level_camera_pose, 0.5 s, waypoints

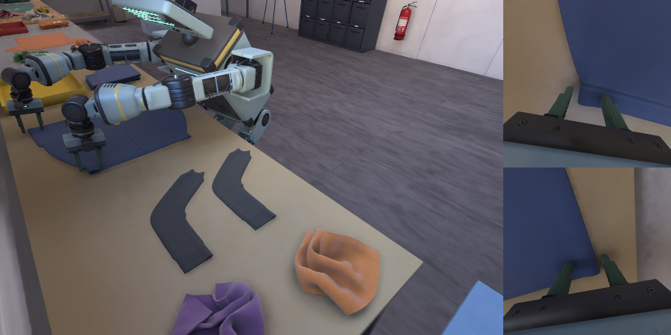R -911 605 1043, -11 99 -9, -78 -14 -61, 52. L -554 601 786, -11 99 -9, 77 14 62, 52. Base. Camera 626, 0 61 79, 100 0 0
R272651511489599491422486439052 L361650447489599491577514562052 B500500500

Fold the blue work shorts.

R272652511 L361651447
